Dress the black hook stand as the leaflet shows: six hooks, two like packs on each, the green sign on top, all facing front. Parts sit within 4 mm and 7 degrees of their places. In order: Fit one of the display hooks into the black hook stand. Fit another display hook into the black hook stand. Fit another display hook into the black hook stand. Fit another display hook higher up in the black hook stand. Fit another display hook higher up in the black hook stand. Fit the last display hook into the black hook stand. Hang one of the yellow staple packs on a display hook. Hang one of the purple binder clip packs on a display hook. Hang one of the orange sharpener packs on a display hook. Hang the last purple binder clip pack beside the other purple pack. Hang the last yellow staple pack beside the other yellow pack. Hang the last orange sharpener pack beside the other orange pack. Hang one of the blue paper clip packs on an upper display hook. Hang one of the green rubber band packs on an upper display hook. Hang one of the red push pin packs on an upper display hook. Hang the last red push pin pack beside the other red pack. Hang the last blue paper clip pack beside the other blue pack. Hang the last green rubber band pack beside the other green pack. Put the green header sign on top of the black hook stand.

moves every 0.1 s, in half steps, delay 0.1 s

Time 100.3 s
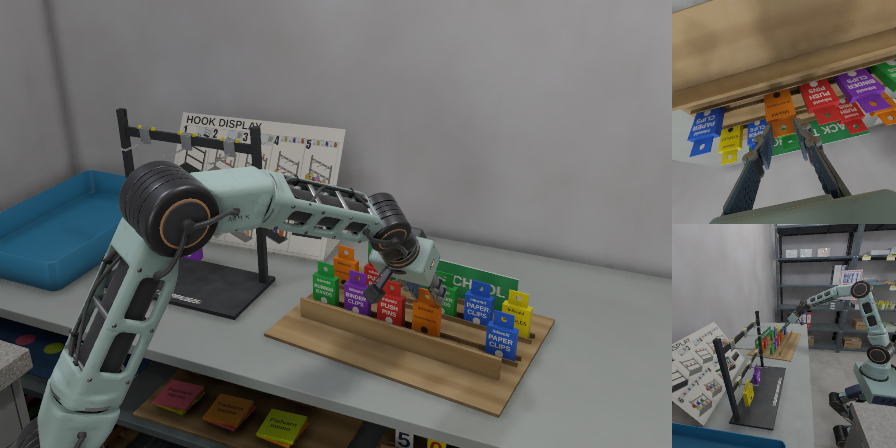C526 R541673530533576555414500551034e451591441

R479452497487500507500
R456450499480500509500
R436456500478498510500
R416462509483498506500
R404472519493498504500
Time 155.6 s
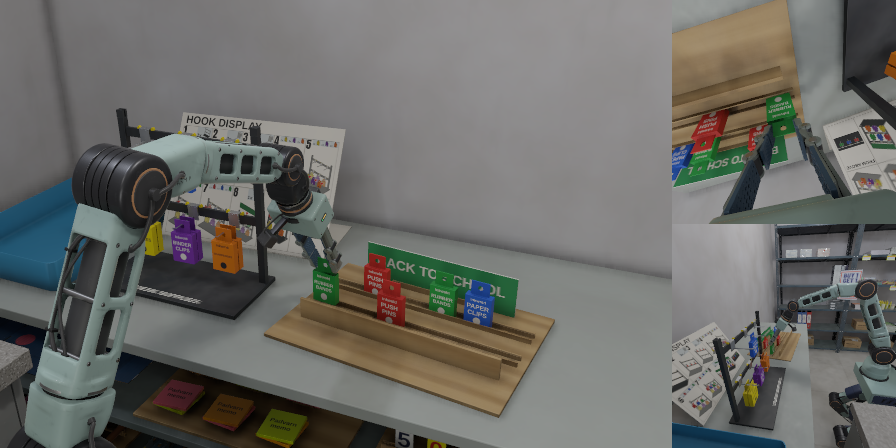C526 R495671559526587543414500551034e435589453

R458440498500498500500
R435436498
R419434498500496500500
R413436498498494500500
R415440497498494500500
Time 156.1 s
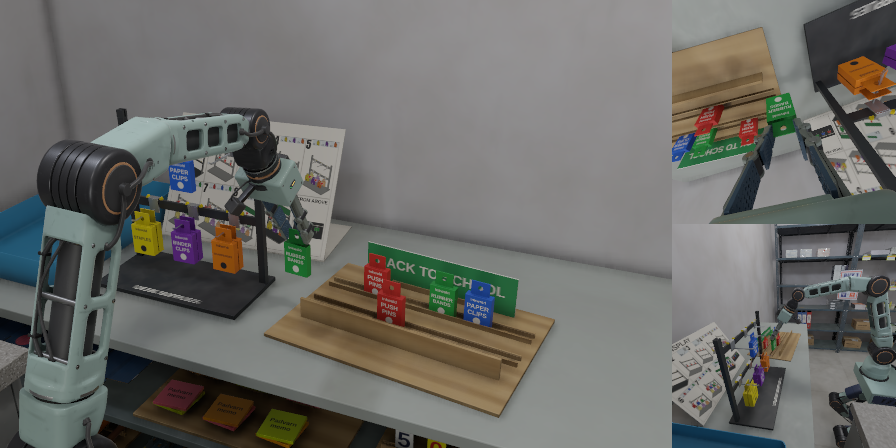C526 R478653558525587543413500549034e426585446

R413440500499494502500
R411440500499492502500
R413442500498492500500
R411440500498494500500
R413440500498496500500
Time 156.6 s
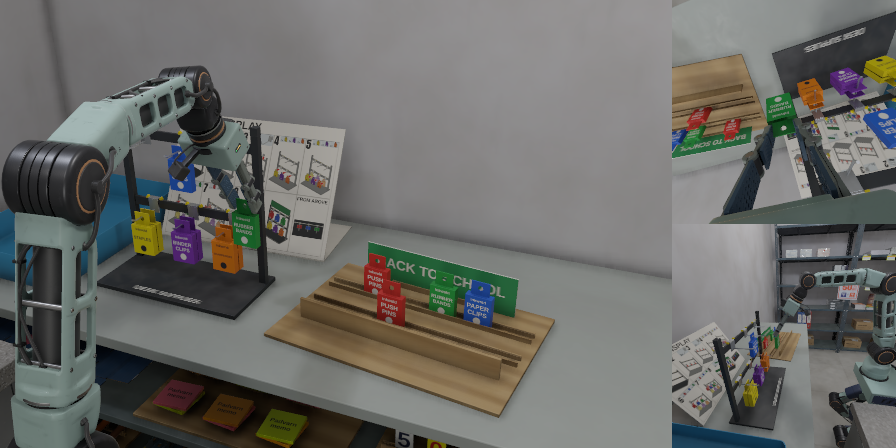C526 R454637558522587544410501544034e420583441

R420444504500496500500
R432450507502496500500
R454462514
R476474521502500501500
R491488521502500501500
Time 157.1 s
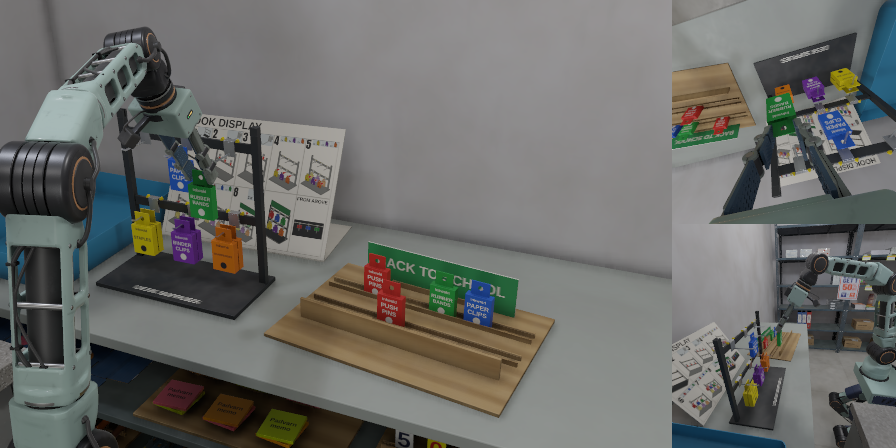C526 R438625561521587545409500542034e418583443

R499496513
R502498508
hold
hold
hold
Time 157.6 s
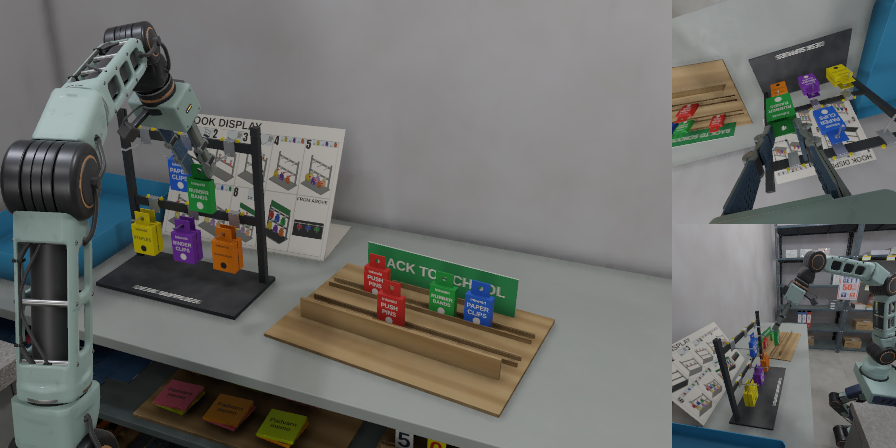C526 R438624563521587546409500542034e418584445

hold
R506496509
R512492515500498498500
R514494521
R512494524
R512498522502500500500
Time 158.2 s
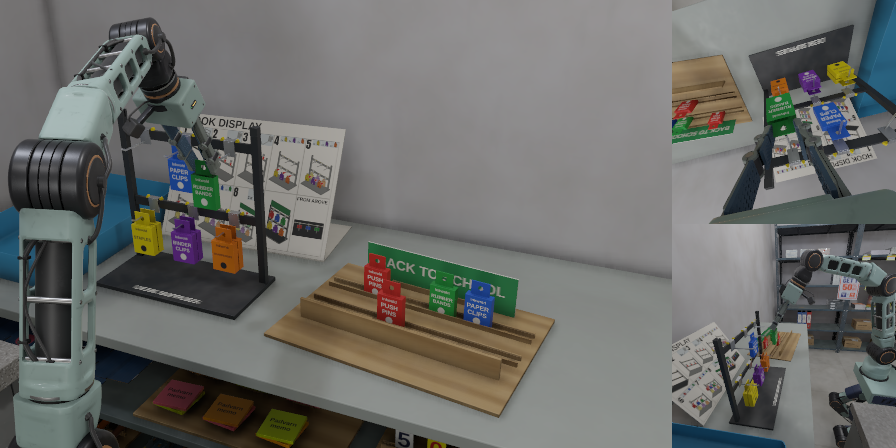C526 R441623566521587545409501541034e420585450

R509502520
R509504518
R509506520
R511506526
R512502532
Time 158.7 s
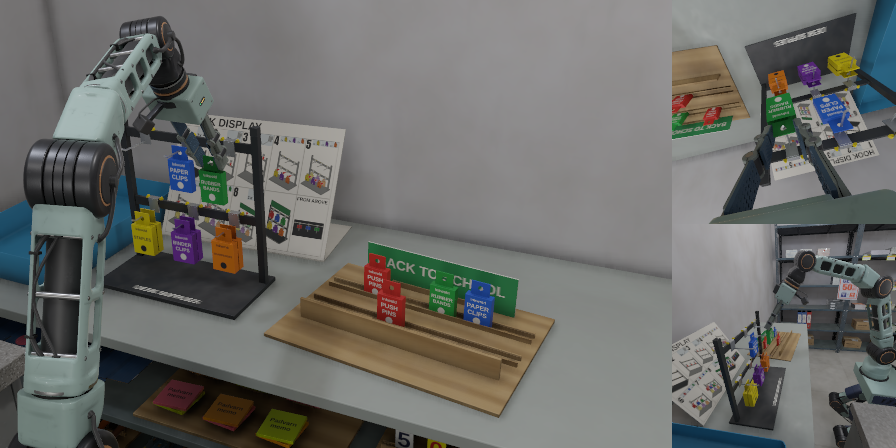C526 R443624572521586546409501541034e421588456

R515502533
R514502531
R510504524
R506504515
R503502505
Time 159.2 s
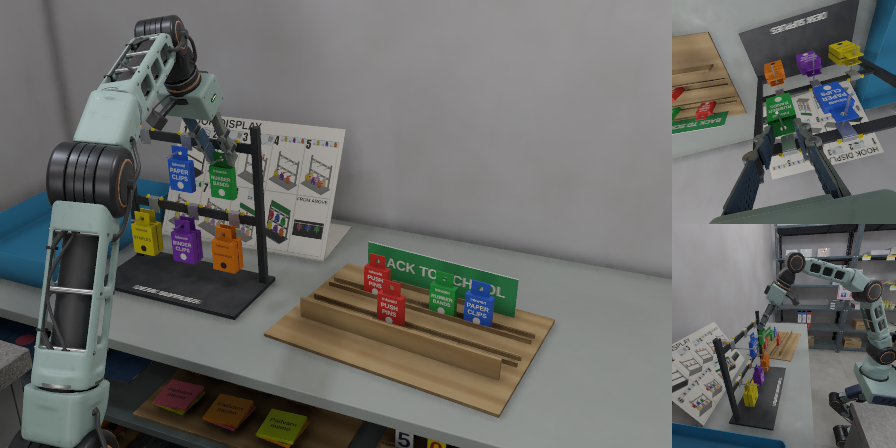C526 R447625579521586546409501541034e423592464

hold
hold
hold
R500500500500500500517
hold
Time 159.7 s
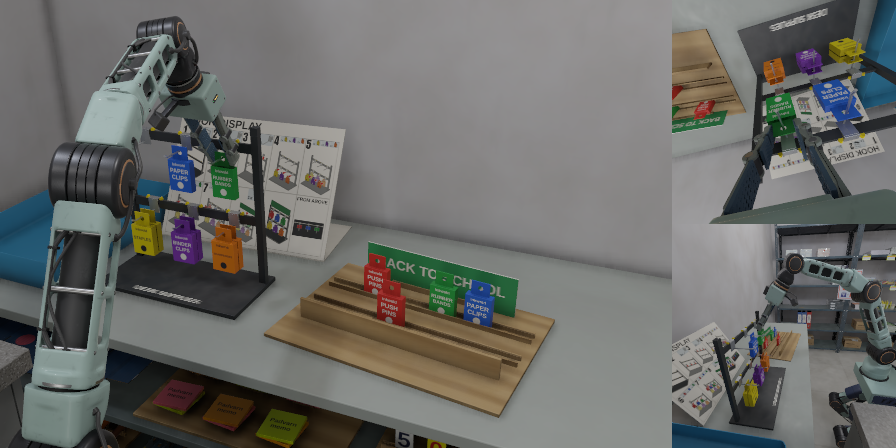C526 R447625580521586546409501541034e423591464

hold
hold
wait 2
R500498500
R497490497
R495480489
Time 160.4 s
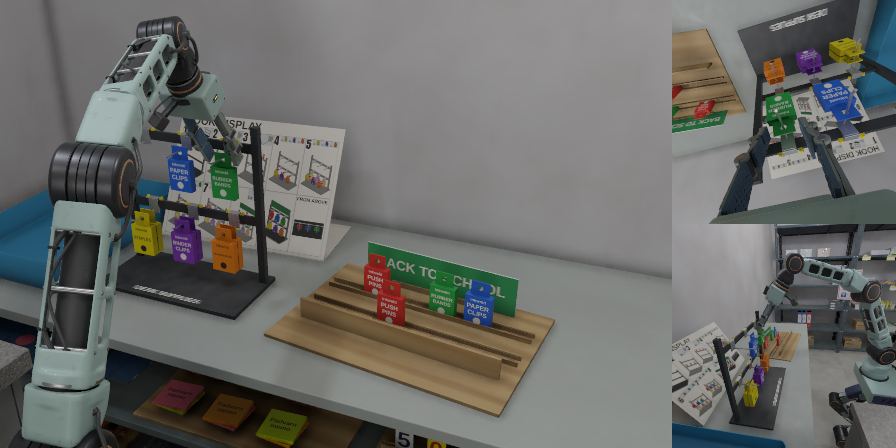C526 R447625580521586546409501541052e423591464

R501468479502500500500
R511464470506500499500
R536472462510502498500
R558488454510502498500
R567516448502502500500
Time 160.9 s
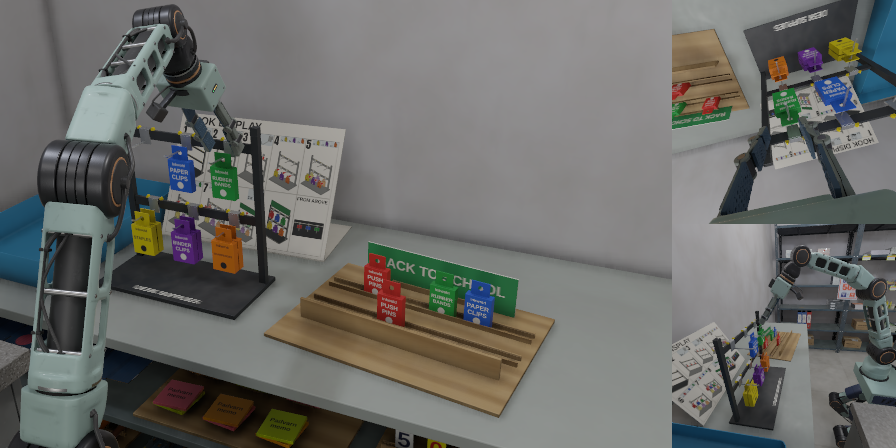C526 R452617572523583550409500542051e423586452

R560544445493502504500
R551568448487504505500
R547584449484504508500
R537592451482502509500
R536592454483502506500
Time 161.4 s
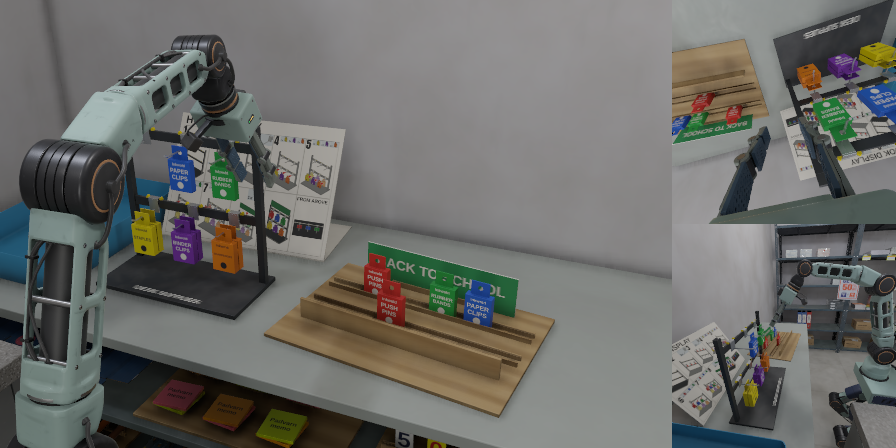C526 R467633558520588542410499544051e425584445

R534594456485504506500
R534592456487504505500
R533582461491502504500
R532564465495502503500
R526544473
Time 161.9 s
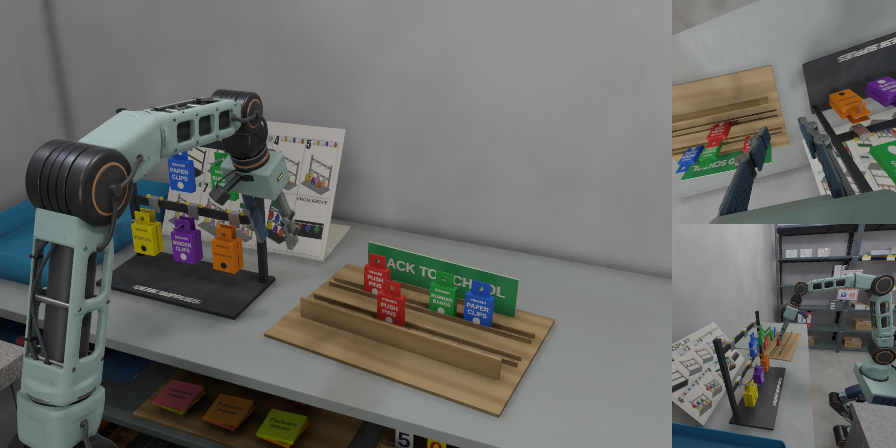C526 R476657546516593532411500546052e427584444

R516526483
R506510492
hold
hold
hold
R500496500e508496498
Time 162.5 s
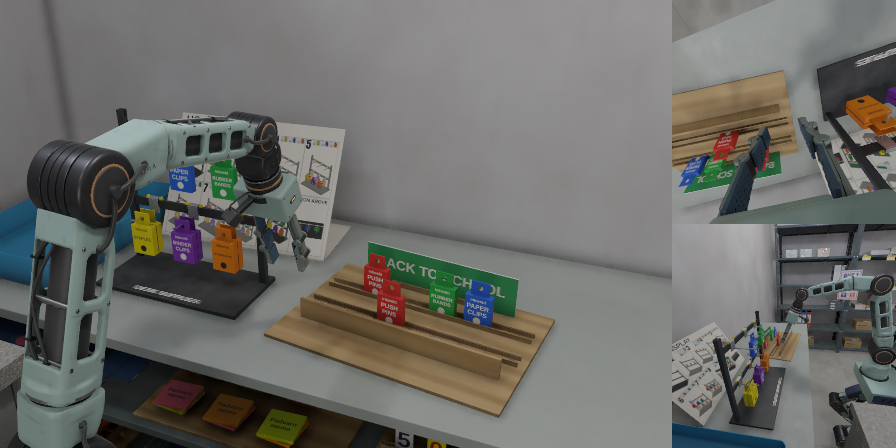C526 R479662543516594531411499546051e427584443

R500486500e508486498
R502476500e504476499
R498468500e500466502
R500458500e500460502
R500450500e500458500
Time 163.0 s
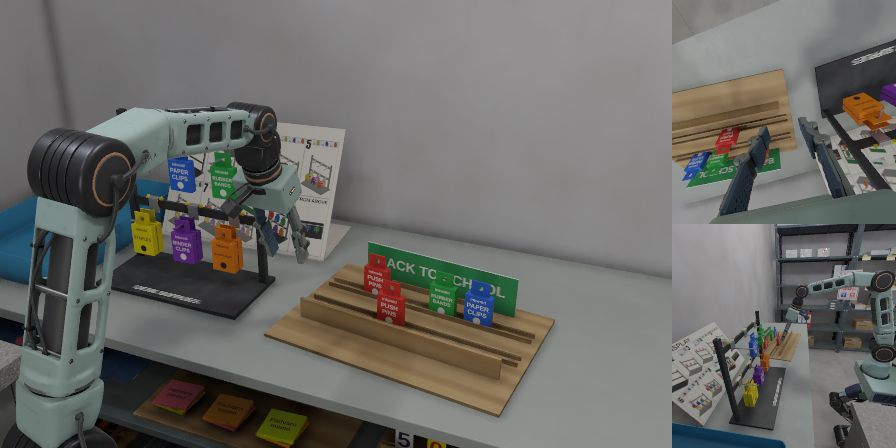C526 R479656543516594531411499546052e428577443

R500450500e500458500
R500452500e500458500
R500458500e500460500
R500460500e500460500
R500462500e500460502
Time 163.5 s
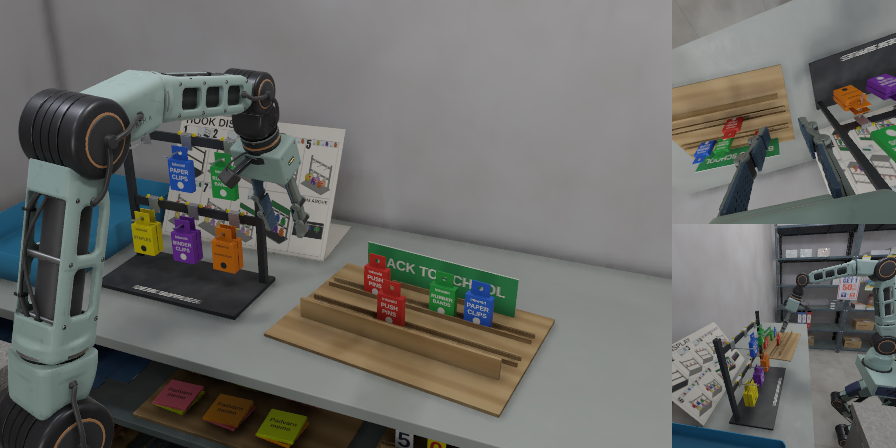C526 R479643543516594531411499546051e428566443

R500460500e500460502
R500462500e500460500
R500458500e500458500
R500460500e500458500
R500458500e500458500
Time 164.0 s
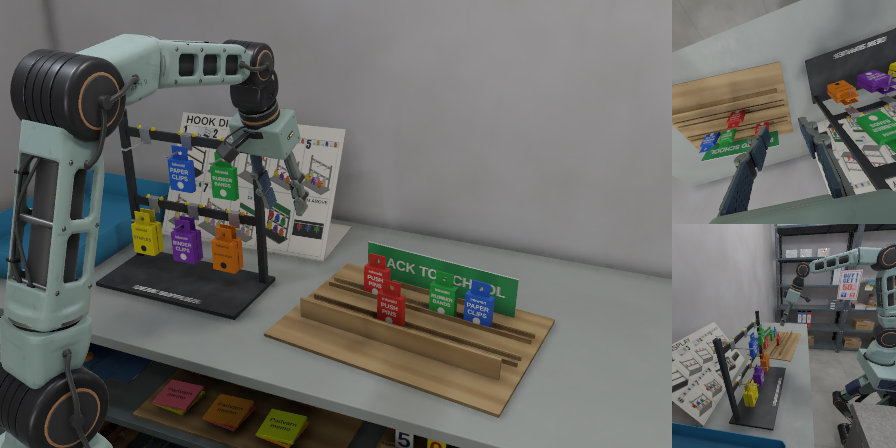C526 R479632543516594531411499546052e428555443

R500458500e500458500
R500456500e500458500
R500460500e500458502
R500458500e500458500
R500458500e500458500
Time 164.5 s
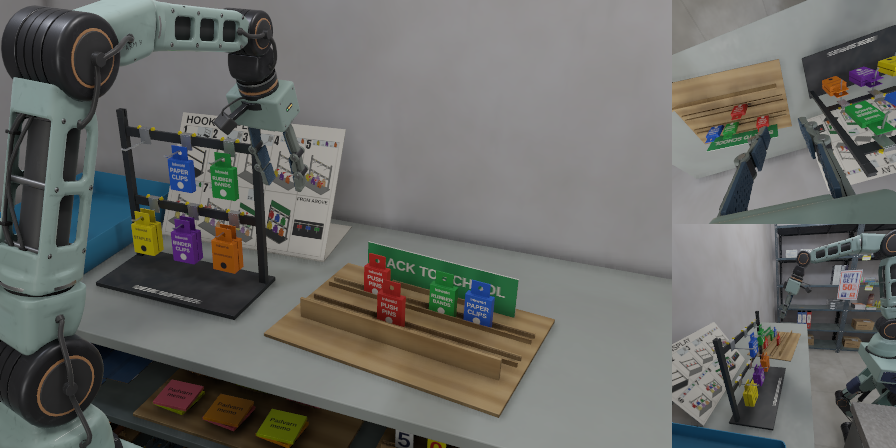C526 R479620543516594531411499546051e428543443

R500458500e500458500
R500460500e500458502
R500462500e500460502
R500460500e500460500
R500462500e500460500
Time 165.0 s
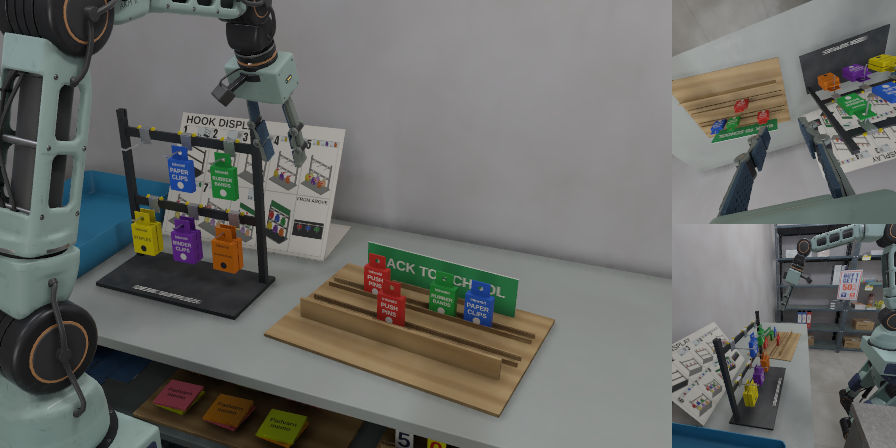C526 R479609543516594531411499546051e428532443

R500468500e502460501
R500478500e502466501
R500488500e500480502
hold
hold
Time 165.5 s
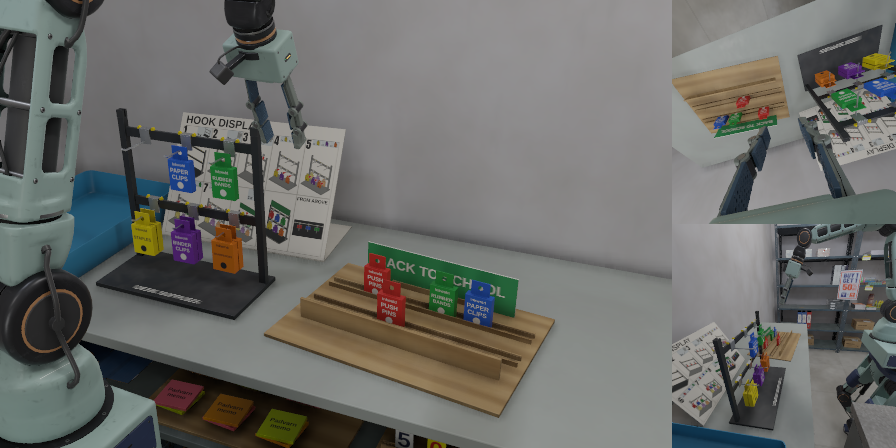C526 R479603543516594531411499546051e428525443

hold
B508500500
B523501499
B539502499
B548503499
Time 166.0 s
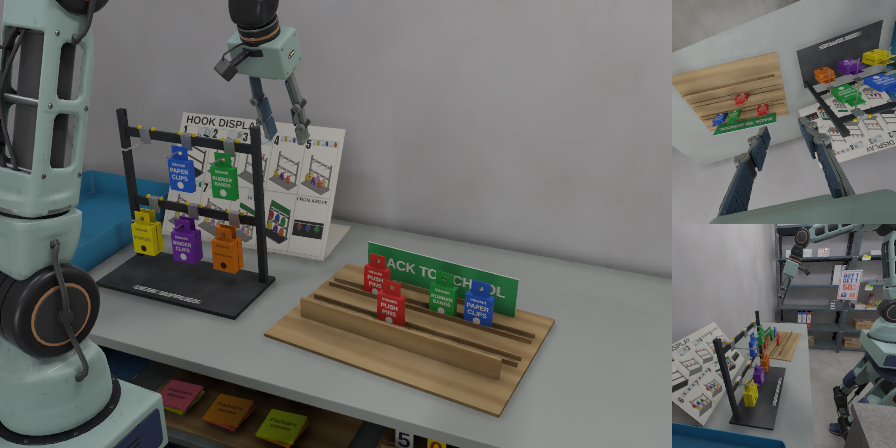C526 R483603551516594532411499547051e431525451

B548503500
B541502500
B527501500
hold
hold
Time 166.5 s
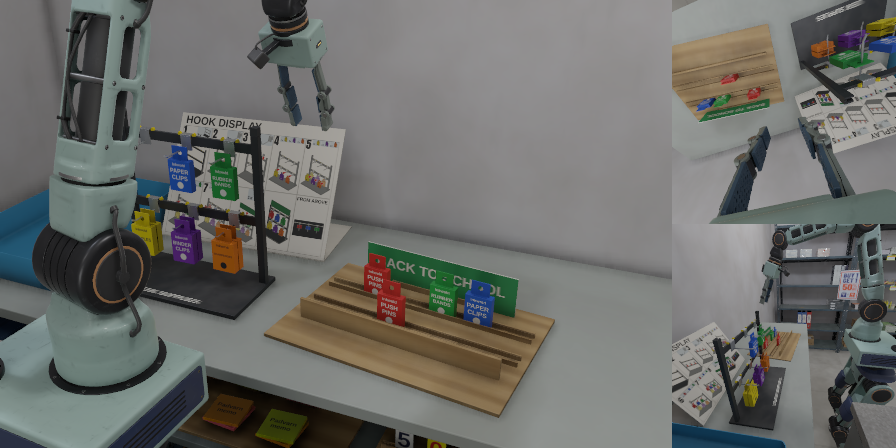C526 R491604568515594531412499547052e439525468

hold
hold
hold
hold
hold
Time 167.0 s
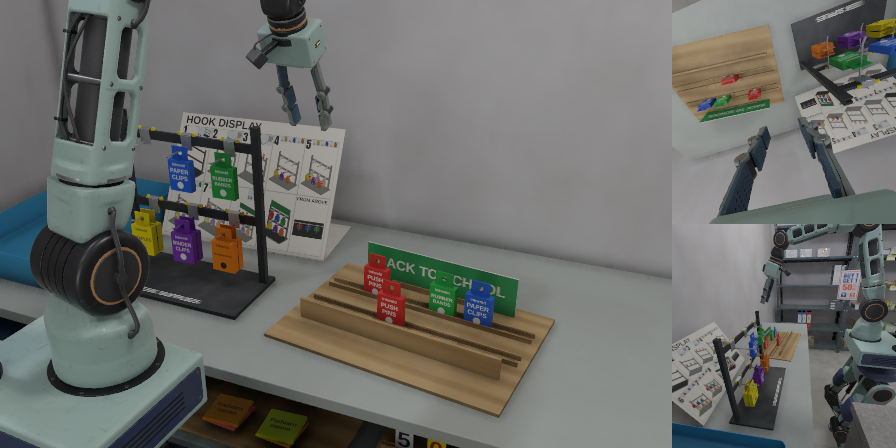C526 R490603567516594531412499547052e439525467

hold
R505508497
R512516491
R524530481
R532544473498500501500
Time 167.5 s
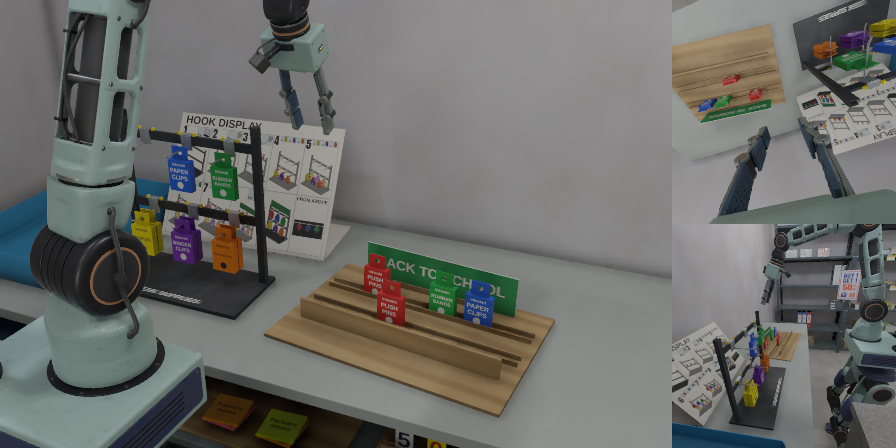C526 R493607565516594531411499547051e439525467

R543562466496502501500
R548574463495502503500
R550580462493502504500
R550578462493504504500
R548580461491504504500
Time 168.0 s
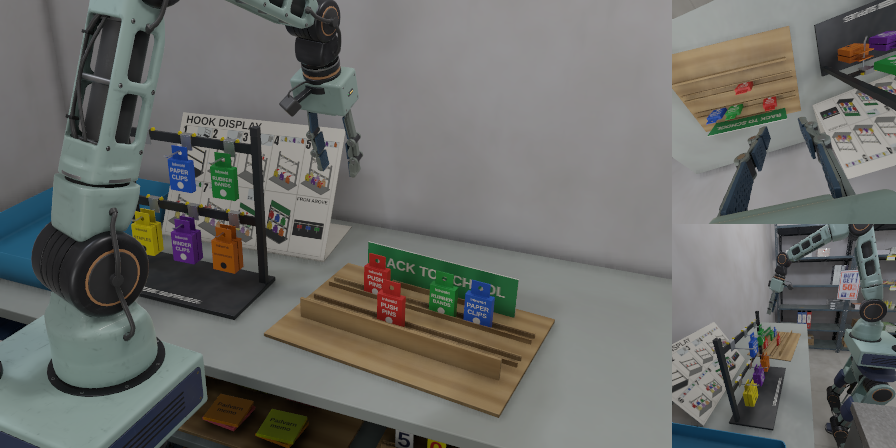C526 R505626555513596526412499548051e446528470

R550580460491504504500
R550582462491502504500
R551582464492502502500
R549580465492504502500
R547580465492504502500
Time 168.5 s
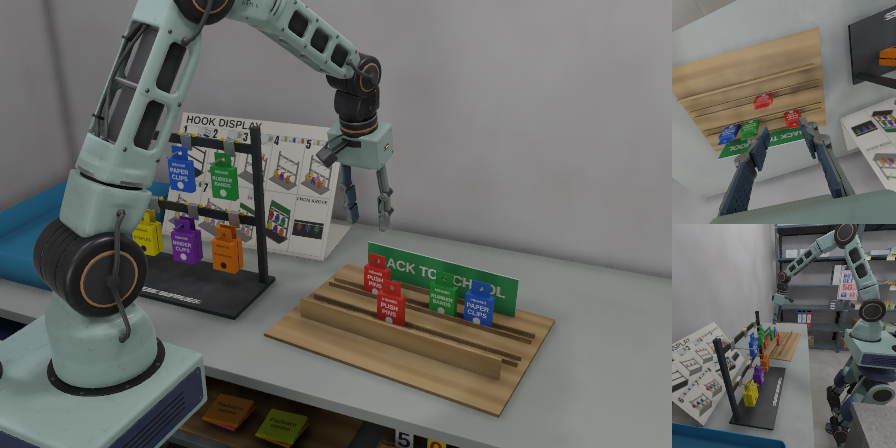C526 R518648545510598518414500551051e459534477

R542576471494502502500
R536572478
R524556488
R511540495500500500500
R504522499
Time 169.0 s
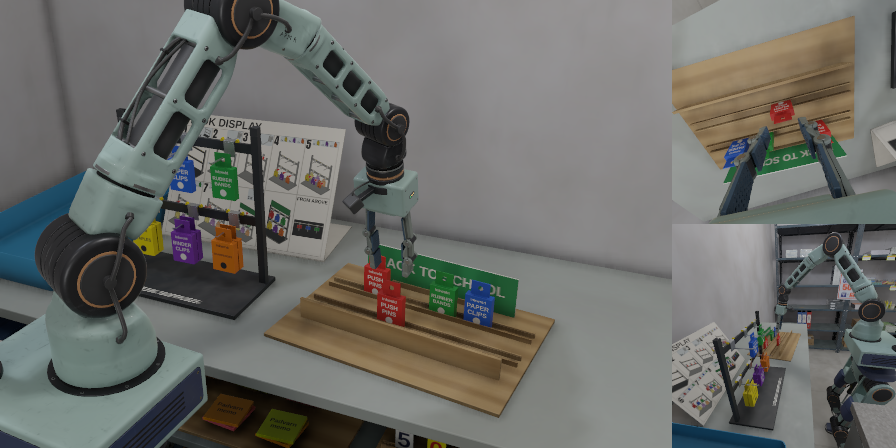C526 R526665540509598515414500551051e469542481

R502514501
hold
R500502500
hold
hold
hold
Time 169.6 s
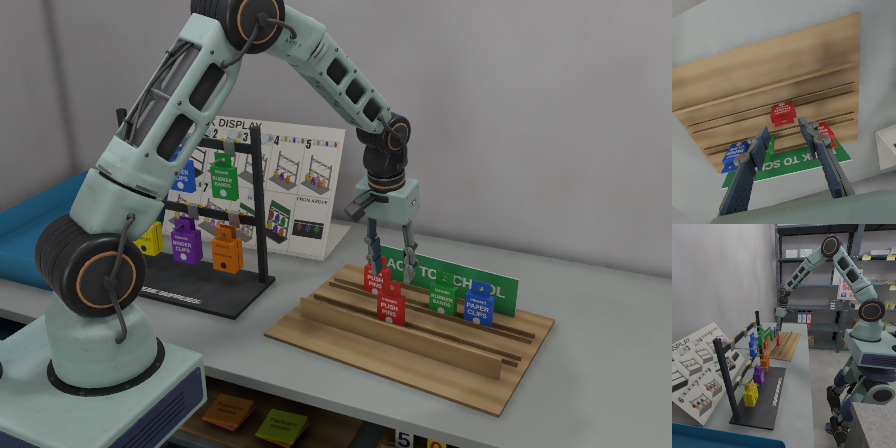C526 R527667540509598515414500551051e470543482

R498510501
R498522501
R498528501
R501528502
R502520501
R502514501
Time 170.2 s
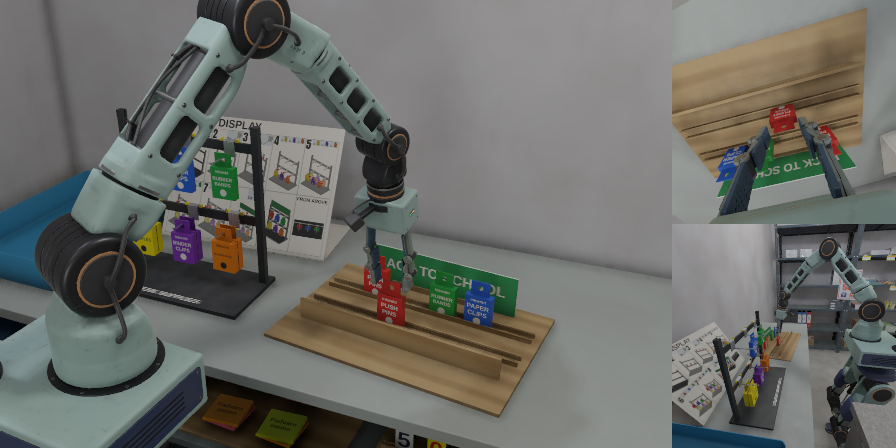C526 R526673540509599515414500551051e472546484

hold
hold
R500500500500502500475
hold
hold
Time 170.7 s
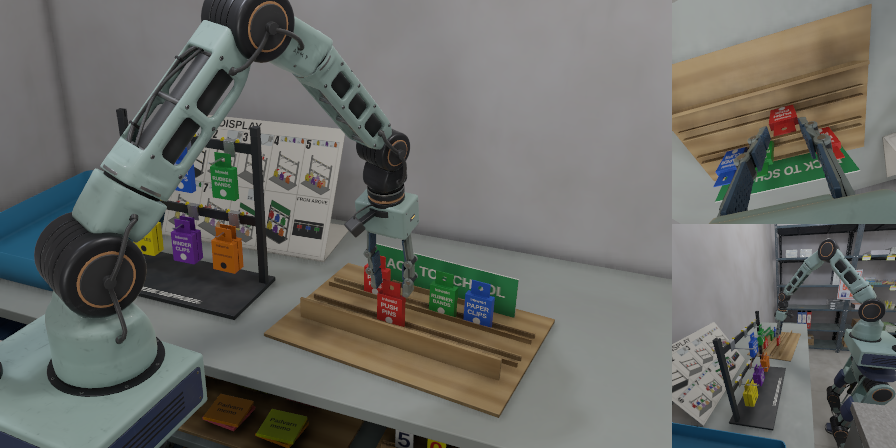C526 R526675540509599515415500552049e473546484

hold
hold
hold
hold
hold
R500490500
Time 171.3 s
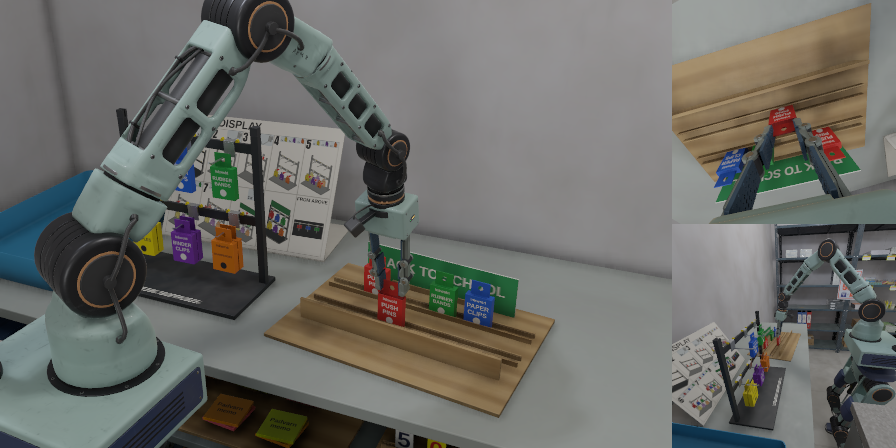C526 R526675540509599515415500552034e473546484

R498478501
R488464503
R474458505
R447456512
R423460516500498500500
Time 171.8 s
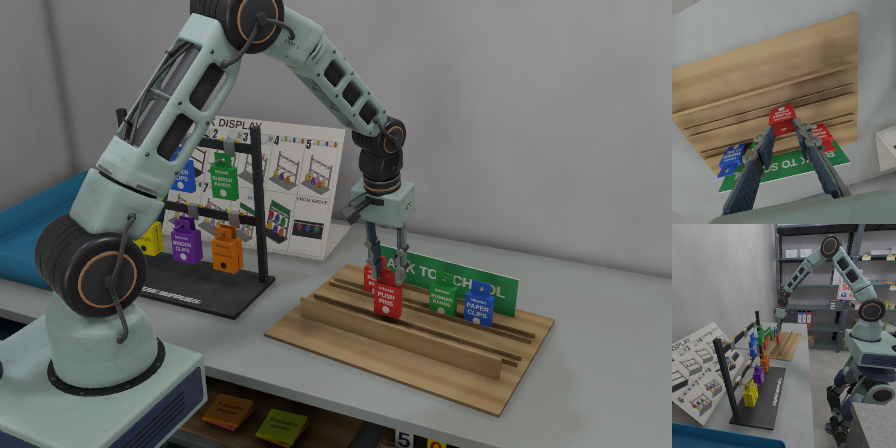C526 R523666541509598515415500552034e466540482

R406462520
R402464521
R399468524499498502500
R399470524499496502500
R398470522
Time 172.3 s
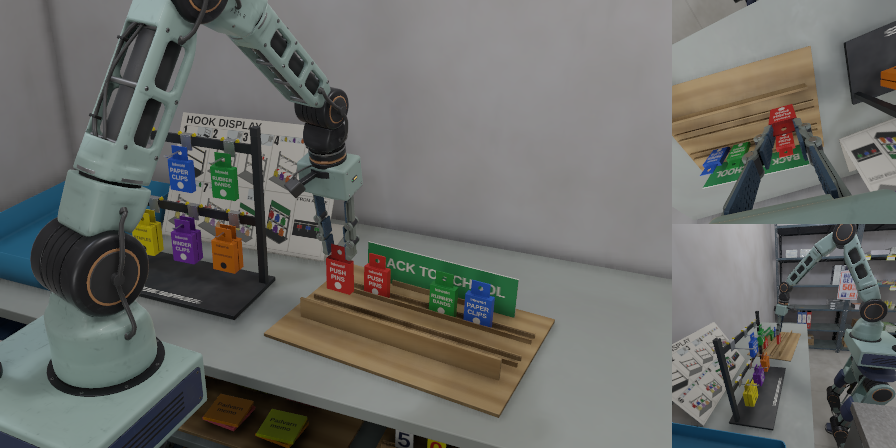C526 R497657547509598515414500550034e449532479

R398470522501496502500
R399470524
R399472524498496501500
R399472524498496501500
R397470527
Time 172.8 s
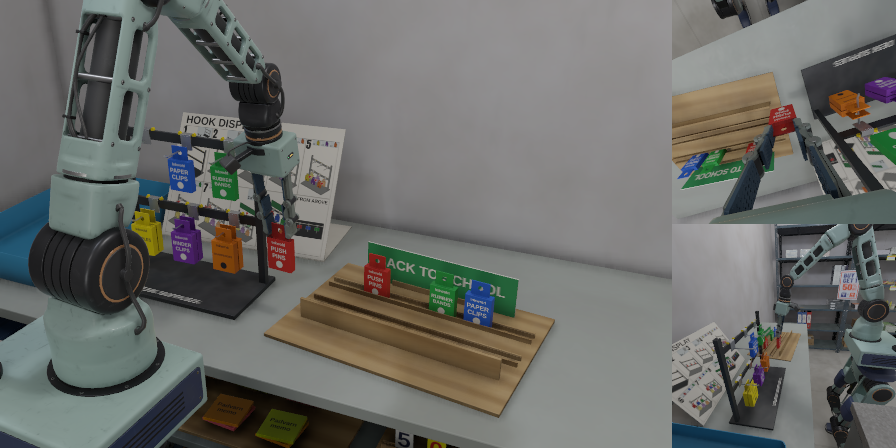C526 R469648553509598515412501548034e437527475

R400470528501496502500
R400470530501496502500
R400472528499496502500
R398470530499496502500
R401470532501496502500
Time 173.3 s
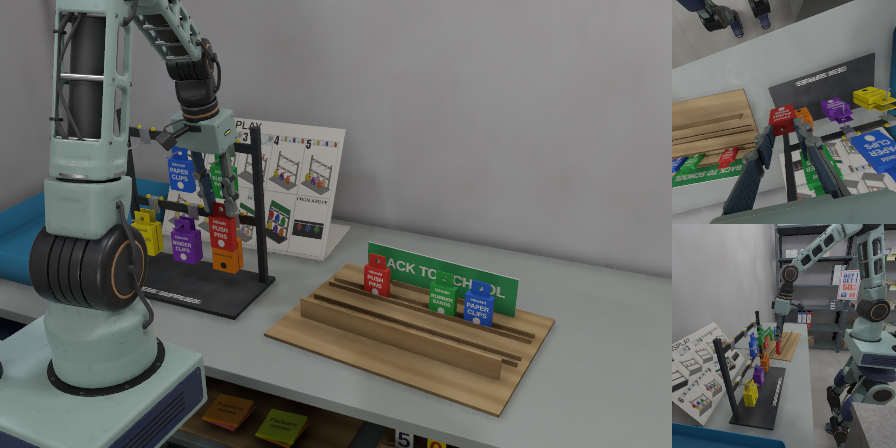C526 R442640561508599515411500545034e430526474

R401470534500496500500
R401472534
R400472536501498502500
R402470538501498502500
R407470539
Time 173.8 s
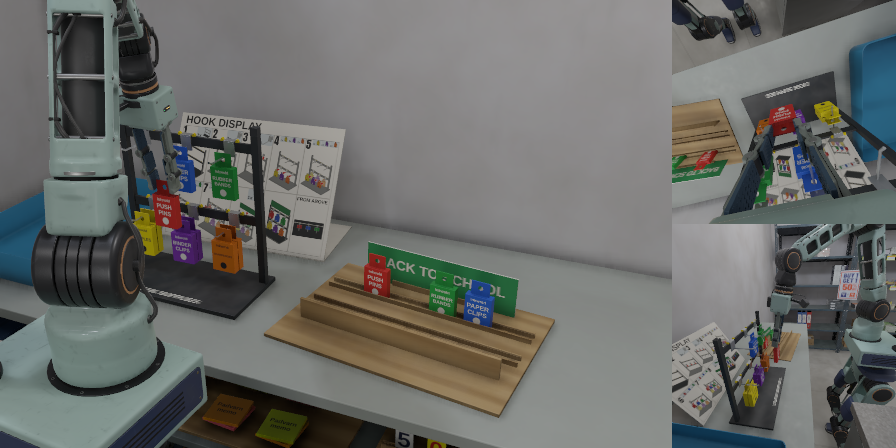C526 R415632570508599515410500543034e424528480

R409470540500498500500
R420474541
R442480538
R465486534
R486490524
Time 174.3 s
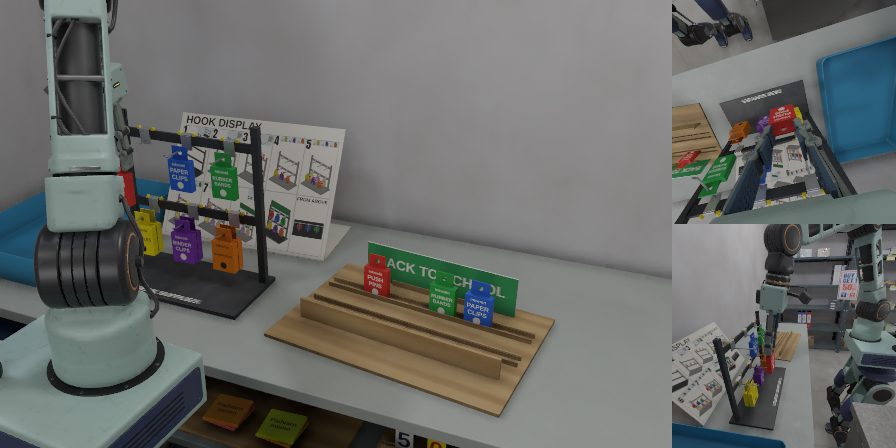C526 R394625581508599514409501542034e418534491

R498496515
R502498508
hold
hold
hold
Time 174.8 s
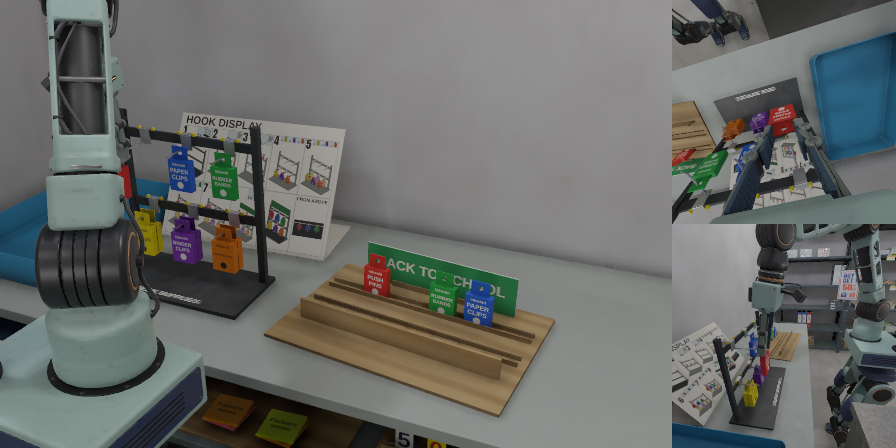C526 R394624584507599515409500542034e418534492

R503496510502500499500
R505490519
R508488525
R511490526502500499500
R510496524
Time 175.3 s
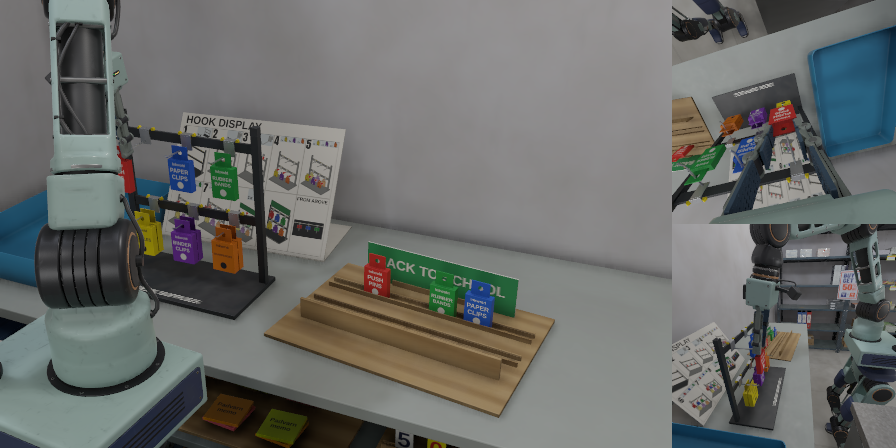C526 R395622589508598516409500542034e418536495

R509502520
R507506521
R509506520
R511506526
R514504531
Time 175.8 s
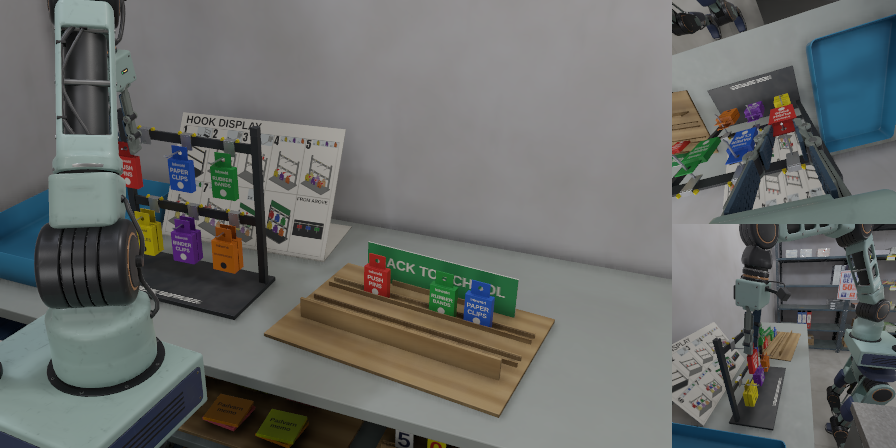C526 R398623594508598516409500542034e418539500

R515502535
R517502533
R512504524
R505504513
R502502506
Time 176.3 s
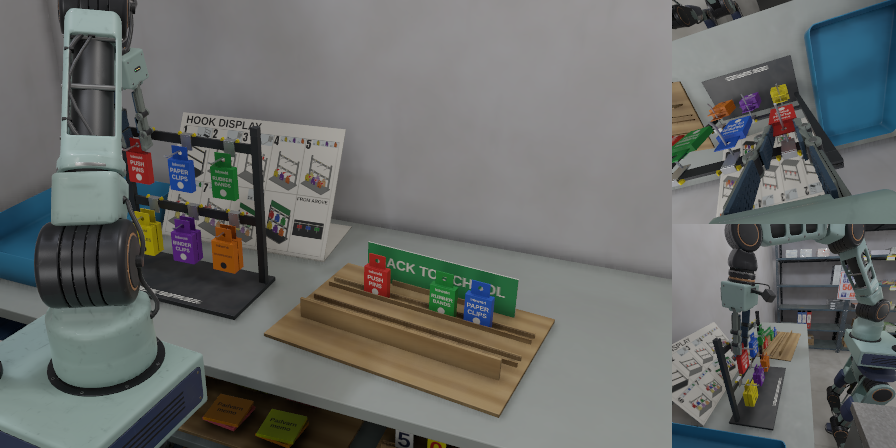C526 R401624602508598516409500542034e418544505

hold
hold
hold
R500500500500500500517
hold
hold
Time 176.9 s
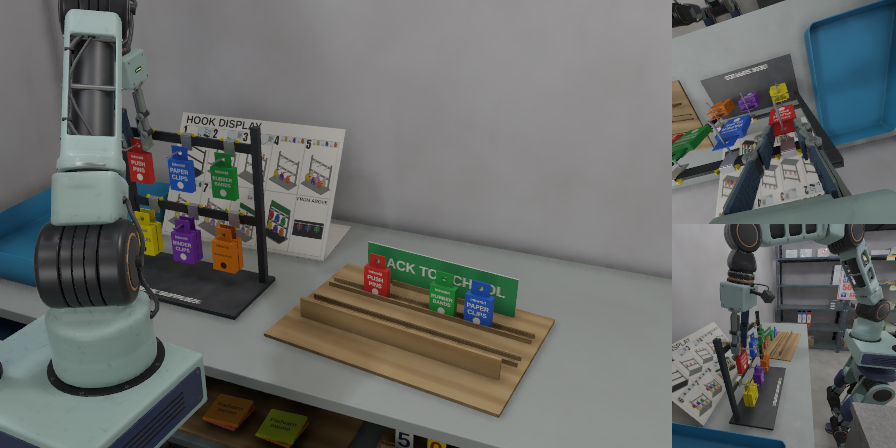C526 R401625602508598517409500542042e418544506

hold
hold
hold
R499494498
R497484497
R502472491
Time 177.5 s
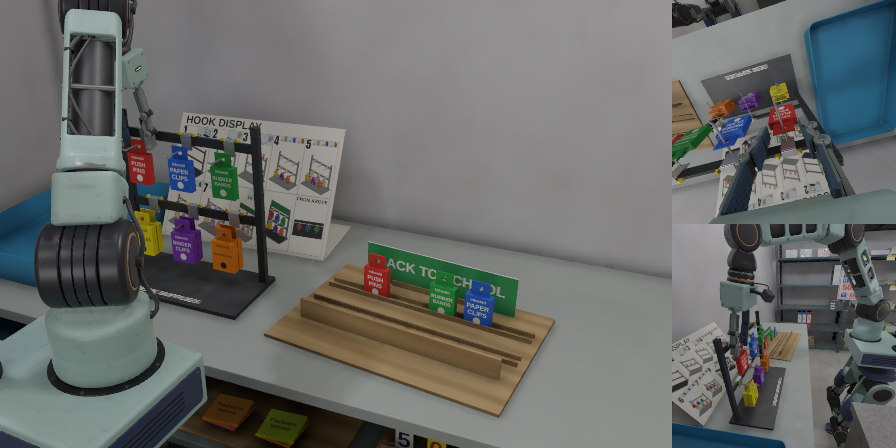C526 R401623602508598517409500542052e418544505

R512464484
R535464474
R560470460
R578478451
R589484446
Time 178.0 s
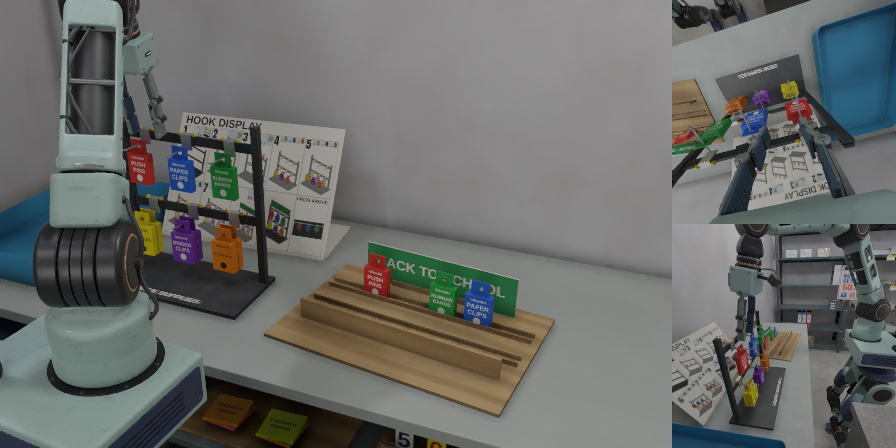C526 R413615593508598517409500542051e424536495

R591490445500502500500
R596494446
R598498448500502500500
R599502450500504500500
R597506452
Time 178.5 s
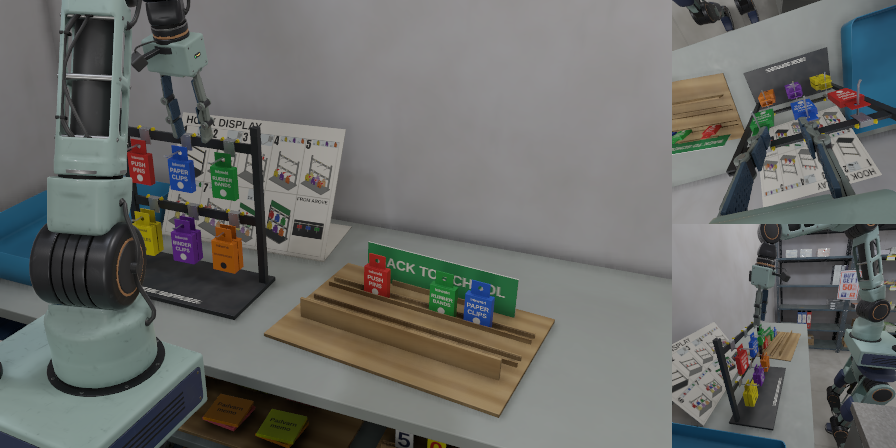C526 R439613579508598518410499544051e430528479

R598510454499504498500
R597518458
R600524462500504500500
R599530466498504501500
R600538470498504499500
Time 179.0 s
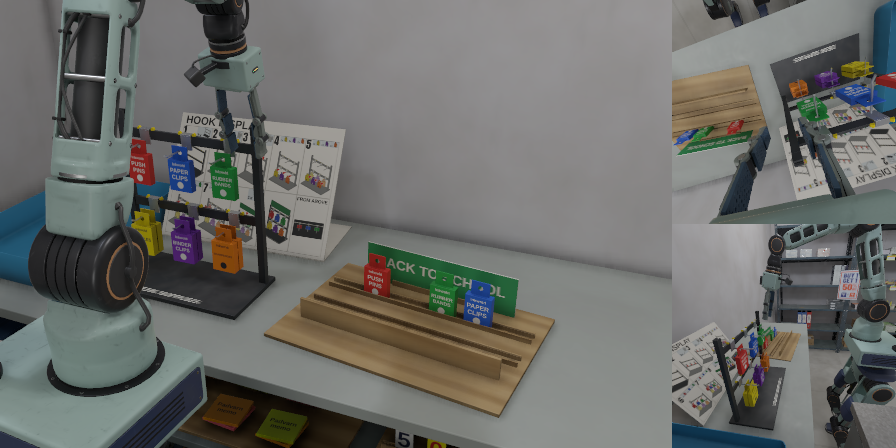C526 R466619567508598517411499546051e435527474

R596546479500504500500
R595550484500504500500
R594556488498504499500e548518525
R591560493e551524528
R588564496500504500500
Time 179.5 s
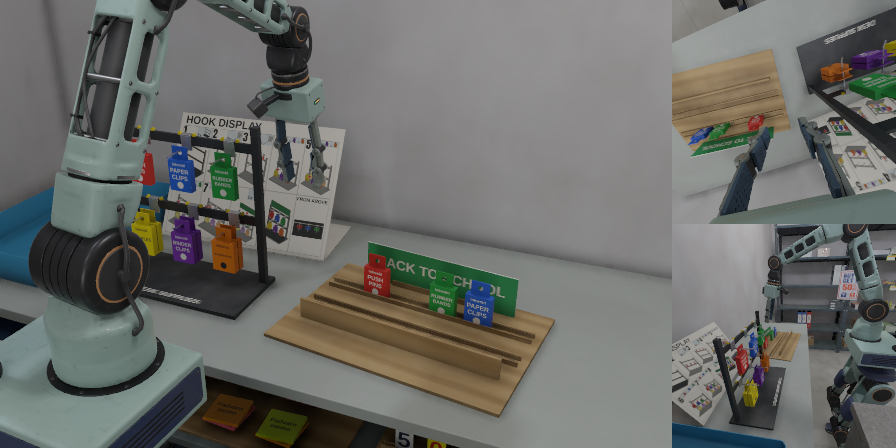C526 R491633563508598516413500549051e447531480

R586566498
R585568501
R582572504499502498500
R574574506
R562578509
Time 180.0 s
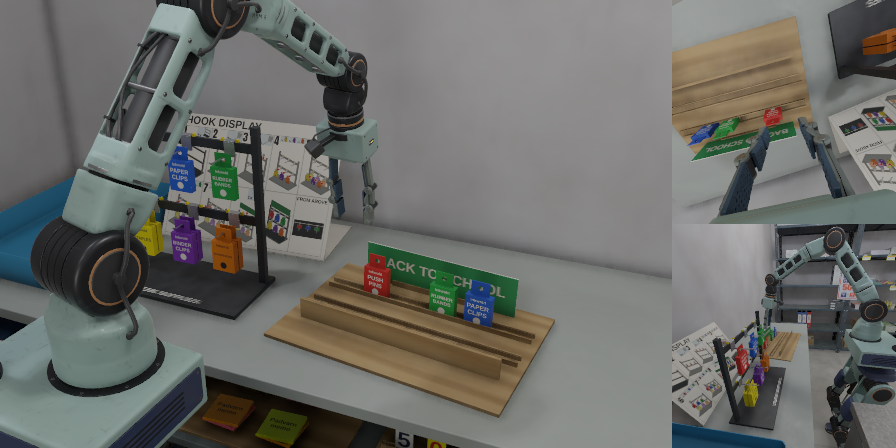C526 R513652564508599515414500551051e462542490

R546572509
R527558508
R512538505501502498500
R505522503
R501510502
